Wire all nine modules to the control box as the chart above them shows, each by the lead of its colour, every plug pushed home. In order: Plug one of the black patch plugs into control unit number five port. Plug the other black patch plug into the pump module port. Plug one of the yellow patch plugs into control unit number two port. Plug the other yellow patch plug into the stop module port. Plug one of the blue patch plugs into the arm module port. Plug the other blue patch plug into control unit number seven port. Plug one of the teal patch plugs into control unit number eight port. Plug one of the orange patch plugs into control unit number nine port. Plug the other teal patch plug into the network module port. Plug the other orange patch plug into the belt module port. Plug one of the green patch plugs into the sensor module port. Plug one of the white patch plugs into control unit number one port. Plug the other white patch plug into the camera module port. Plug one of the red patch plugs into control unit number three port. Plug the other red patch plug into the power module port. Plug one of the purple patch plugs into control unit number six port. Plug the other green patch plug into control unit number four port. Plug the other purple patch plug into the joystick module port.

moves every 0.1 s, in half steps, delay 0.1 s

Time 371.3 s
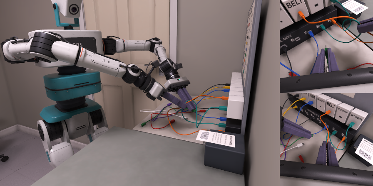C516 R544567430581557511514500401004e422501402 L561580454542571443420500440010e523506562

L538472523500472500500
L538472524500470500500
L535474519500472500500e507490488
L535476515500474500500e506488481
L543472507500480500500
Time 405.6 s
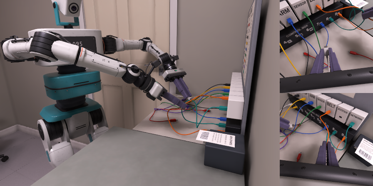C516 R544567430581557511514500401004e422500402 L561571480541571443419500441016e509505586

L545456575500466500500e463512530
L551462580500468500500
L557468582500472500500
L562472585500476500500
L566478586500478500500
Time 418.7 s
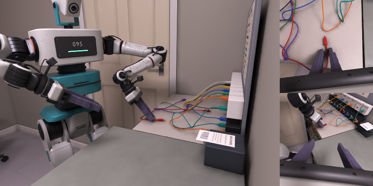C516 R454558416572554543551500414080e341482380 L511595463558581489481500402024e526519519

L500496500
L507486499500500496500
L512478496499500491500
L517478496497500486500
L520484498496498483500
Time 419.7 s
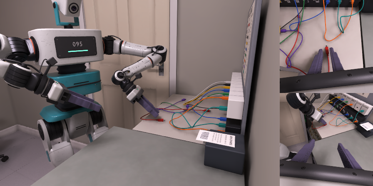C516 R454558416572554543551500414080e341482380 L518589462569571488482500402024e525518516

hold
L510512498
L520524493
L519528495e498502499
L514524497
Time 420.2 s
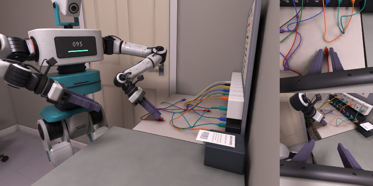C516 R454558416572554543551500414080e341482380 L521593461570571488482500402024e525519517

L505514498
hold
hold
L500500500500500500476
hold
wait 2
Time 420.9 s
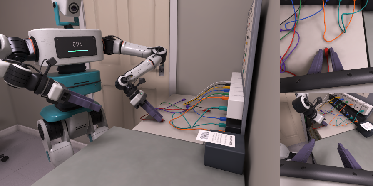C516 R454558416572554543551500414080e341482380 L522595461570571487482500402024e525519517

hold
hold
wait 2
L496476505501500503500
L491450511502500505500
L490440518501498507500
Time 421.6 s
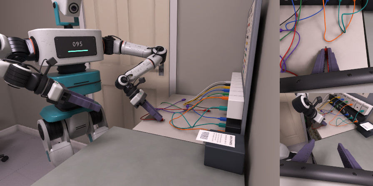C516 R454558416572554543551500414080e341482380 L521593461569571487482500402011e526518518

L491438522501498509500e508462527
L488428530503496514500e512450540
L486416540503492519500
L486412544504492521500
L488412545504492521500
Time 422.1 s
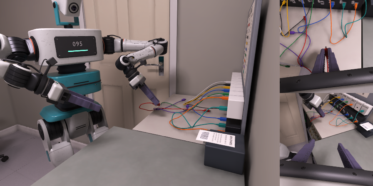C516 R454558416572554543551500414080e341482380 L518574469560579490485499401011e529507529

L494414545504492521500
L500418546505494519500
L509424545502496516500
L518428544502498512500e483474567
L525432543502498510500e482478564
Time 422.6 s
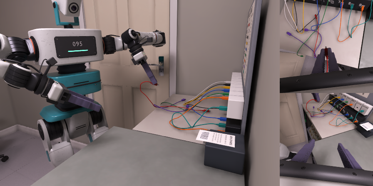C516 R454558416572554543551500414080e341482380 L517550481545589495490499400011e527496548

L529438540502498510500
L527448535501500507500
L521460528502500505500
L511476515
hold
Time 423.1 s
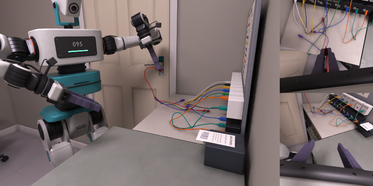C516 R454558416572554543551500414080e341482380 L524534492537593496491500400011e523493562

L502500501
hold
L499500502
L493490506499510502500
L489480511500520504500
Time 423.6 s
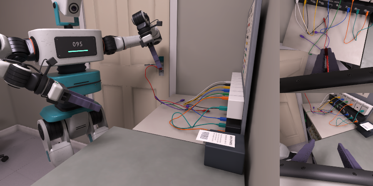C516 R454558416572554543551500414080e341482380 L524534492537593497491500400011e523493562

L485474515501524507500
L482470516501526507500
L482468516504528506500
L482470516504528506500
L484474513501526507500
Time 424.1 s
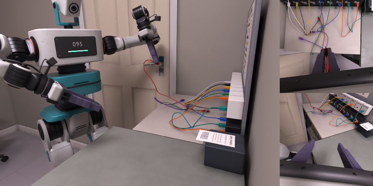C516 R454558416572554543551500414080e341482380 L520526497530595489465501406011e519493569

L489480511500520504500
L495490507501510503500
hold
L500500500
hold
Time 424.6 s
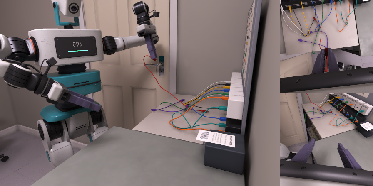C516 R454558416572554543551500414080e341482380 L518522499526596487454500411011e518493571

hold
L518510508498498495500
L544526519496496490500
L566540528493496486500
L584548533492494482500
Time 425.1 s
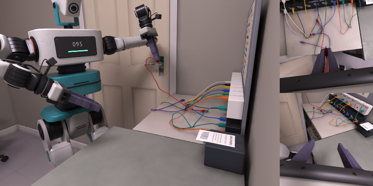C516 R454558416572554543551500414080e341482380 L524526501531594485456500410011e516496575

L590552538491492479500
L592552539491492479500
Re500498500 L595552533491494479500e446526551
L596552525490494476500
L596554514491496479500
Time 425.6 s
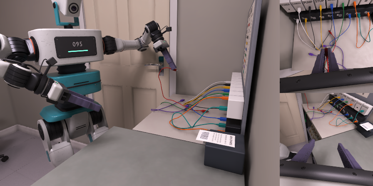C516 R454558416572554543551500414080e341482380 L550541510548586480462500408011e502505592

L596556503494500484500
L597554491493504486500
L595554481494506484500
L594554477494506484500
L592556476493504486500
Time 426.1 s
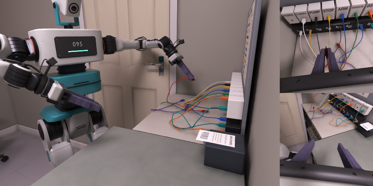C516 R454558416572554543551500414080e341482380 L576556509559576474460500408011e501505593

L582558476494504489500
L568558478497506492500
L554562479498504495500
L543566481499504497500
L539564484
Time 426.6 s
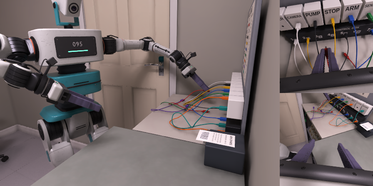C516 R454558416572554543551500414080e341482380 L595573503563571469456500410011e510504584

L540560487498504499500
L544546493
L551528502
L552518505e523500466
L550514504
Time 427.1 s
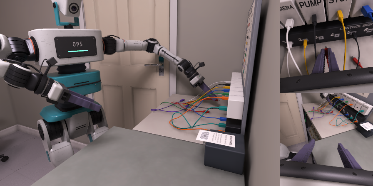C516 R454558416572554543551500414080e341482380 L608585501563571467454500411011e517507574

L546504498
L538504492
L525500491
L510500496
hold
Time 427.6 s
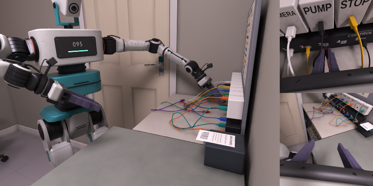C516 R454558416572554543551500414080e341482380 L618587500563571467454500411011e522507565

hold
hold
L500500500
hold
L503500497
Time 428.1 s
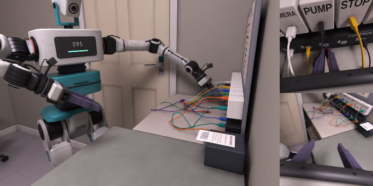C516 R454558416572554543551500414080e341482380 L618587500563570467454500411011e522507565

L508500492
L508500492
L509498495
L509498495
L511500494
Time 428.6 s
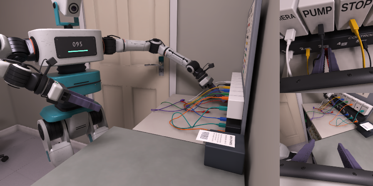C516 R454558416572554543551500414080e341482380 L619587499563571468454500411011e523508563

L514500493
L516500492
L517500490
L519500491
L516500492
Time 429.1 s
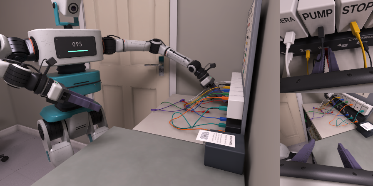C516 R453558416573554543551500414080e341482380 L621587498562571468454500411011e524508561

L501502498500500500500
L501500498499500497500
hold
hold
hold
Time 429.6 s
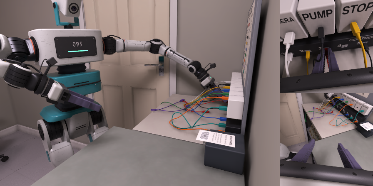C516 R454558416572554543551500414080e341482380 L621587498563571468454500411011e524508561

hold
L502500496498500499510
hold
hold
hold
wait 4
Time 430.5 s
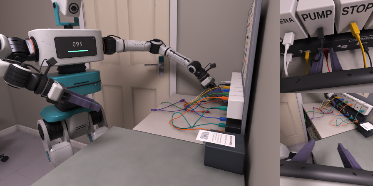C516 R454558416572554543551500414080e341482380 L621587498563570467454500411021e524508561

hold
hold
L501500503
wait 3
L484480506
L464462513
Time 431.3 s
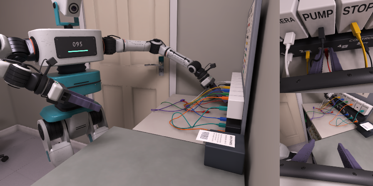C516 R454558416572554543551500414080e341482380 L621586498563571467454500411021e524508561

L449454507
L441456497502500501500
L436460493503502503500
L431460495504504506500
L420458504508508516500
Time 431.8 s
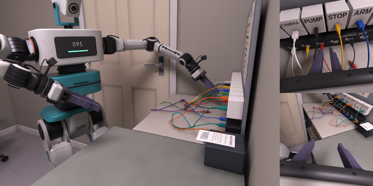C516 R454558416572554543551500414080e341482380 L606574499562572468454500411021e517505574

L413456511513514525500
L424474511514524523500
L441496506515530517500
L456508501514532512500
L466510499513534510500
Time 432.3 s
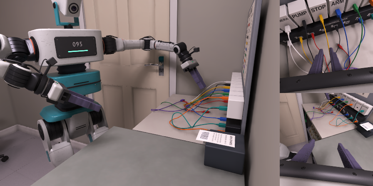C516 R454558416572554543551500414080e341482380 L585568502542585468435503424021e511504583

L467514501513534510500
L465518501513534510500
L465520501512534507500
L467520501512534507500
L467518501512534507500
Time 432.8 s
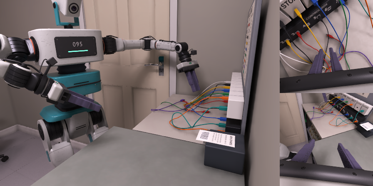C516 R454558416572554543551500414080e341482380 L577572502526591467416505447021e512504582

L466518503514532508500
L464520502514532508500
L466520503511534509500
L468518504511534509500
L468516504512532507500
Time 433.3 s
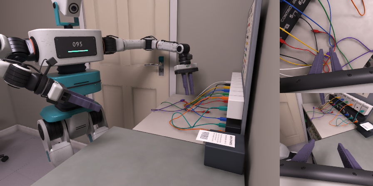C516 R454558416572554543551500414080e341482380 L568577503509596473403503477021e514504579

L473514502511526505500
L480512502508518506500
L488506502505510504500
hold
hold
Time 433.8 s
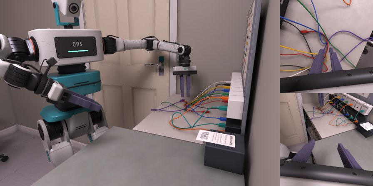C516 R454558416572554543551500414080e341482380 L562580504501598479400500496021e516504576

hold
hold
L500512500503508499497
L498524499507516499495
Re500500500 L496530498509520499500e514494478
L497530497509522499500
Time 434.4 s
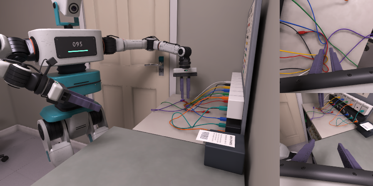C516 R454558416572554543551500414080e341482380 L562583504499599483400500503019e517504575

L499528497509522499500
L497528501509520499500
L500526500507512499500
L498526499504506500500
L499528497
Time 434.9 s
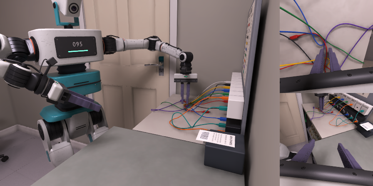C516 R454558416572554543551500414080e341482380 L561591503498600491402500520016e520504569

L501526498501502498500
L500516500
hold
hold
L500502500500500500484
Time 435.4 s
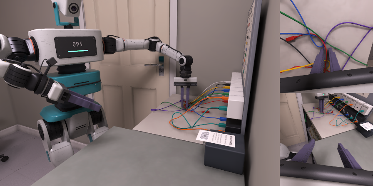C516 R454558416572554543551500414080e341482380 L561595503498600491402500521016e521505567

hold
hold
hold
hold
L499500502
